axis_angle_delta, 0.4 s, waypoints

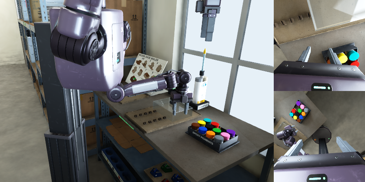R 442 28 541, 0 0 -100, 0 -100 0, 110. L 399 318 99, 0 0 -100, 94 35 0, 56. Base. Camera 325 -746 608, -15 93 -35, 99 16 1

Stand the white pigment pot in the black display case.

right position: 0.0 0.0 0.0
left position: -11.1 9.3 -0.1; rotation: -0.01 0.02 1.00 12.1
base: 0.0 0.0 0.0
